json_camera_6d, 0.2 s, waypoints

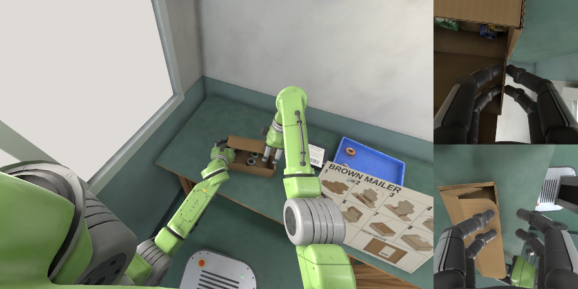R 205 39 694, -1 64 77, -27 74 -61, 33, tips 18 -24 146, 18 25 147, -18 24 147, -18 -24 147. L 45 3 824, 20 -40 89, -98 -11 17, 1, tips 18 7 147, 18 -11 147, -18 -13 147, -18 4 145. Base. Camera 1581, 0 -59 -81
{"right": {"position": [0.205, 0.039, 0.694], "rotation": [0.962, 0.220, -0.165, -0.274, 0.740, -0.614], "gripper": 0.033, "thumb": [0.018, -0.024, 0.146], "index": [0.018, 0.025, 0.147], "middle": [-0.018, 0.024, 0.147], "ring": [-0.018, -0.024, 0.147]}, "left": {"position": [0.045, 0.003, 0.824], "rotation": [-0.029, 0.910, 0.414, -0.979, -0.108, 0.170], "gripper": 0.001, "thumb": [0.018, 0.007, 0.147], "index": [0.018, -0.011, 0.147], "middle": [-0.018, -0.013, 0.147], "ring": [-0.018, 0.004, 0.145]}, "base": [0.000, 0.000, 0.000]}

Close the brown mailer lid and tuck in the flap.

{"right": {"position": [0.205, 0.039, 0.694], "rotation": [0.962, 0.219, -0.165, -0.274, 0.740, -0.614], "gripper": 0.033, "thumb": [0.018, -0.024, 0.146], "index": [0.018, 0.024, 0.147], "middle": [-0.018, 0.024, 0.146], "ring": [-0.018, -0.025, 0.146]}, "left": {"position": [0.045, 0.026, 0.819], "rotation": [-0.082, 0.958, 0.275, -0.978, -0.130, 0.162], "gripper": 0.009, "thumb": [0.018, 0.013, 0.146], "index": [0.018, -0.017, 0.146], "middle": [-0.018, -0.018, 0.146], "ring": [-0.018, 0.012, 0.145]}, "base": [0.000, 0.000, 0.000]}
